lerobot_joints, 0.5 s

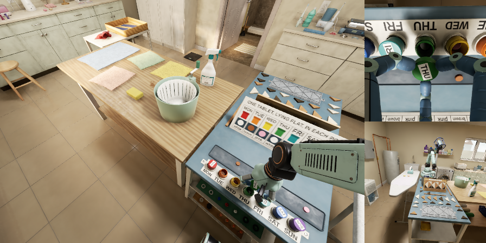R joints -18 13 125 -6 32 -34, 339 118 68, -1 0 -100, 54 84 -1, 33, tips 0 -24 132, 21 13 131, -21 13 131. Torso joints 202. Base. Camera 38 256 665, 51 38 -77, 60 -80 0
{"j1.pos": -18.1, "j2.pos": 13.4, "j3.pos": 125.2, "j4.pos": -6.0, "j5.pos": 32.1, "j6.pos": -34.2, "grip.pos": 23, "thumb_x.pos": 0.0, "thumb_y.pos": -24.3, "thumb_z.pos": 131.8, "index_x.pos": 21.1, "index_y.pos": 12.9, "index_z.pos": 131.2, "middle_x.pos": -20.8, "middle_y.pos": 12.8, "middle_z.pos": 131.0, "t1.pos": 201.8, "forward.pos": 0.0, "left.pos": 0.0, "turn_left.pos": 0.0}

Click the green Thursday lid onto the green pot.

{"j1.pos": -18.4, "j2.pos": 14.6, "j3.pos": 127.6, "j4.pos": -6.5, "j5.pos": 28.4, "j6.pos": -33.8, "grip.pos": 13, "thumb_x.pos": 0.0, "thumb_y.pos": -8.4, "thumb_z.pos": 121.2, "index_x.pos": -1.0, "index_y.pos": -0.2, "index_z.pos": 115.0, "middle_x.pos": 1.1, "middle_y.pos": 0.6, "middle_z.pos": 115.0, "t1.pos": 201.8, "forward.pos": -0.1, "left.pos": 0.0, "turn_left.pos": 0.0}
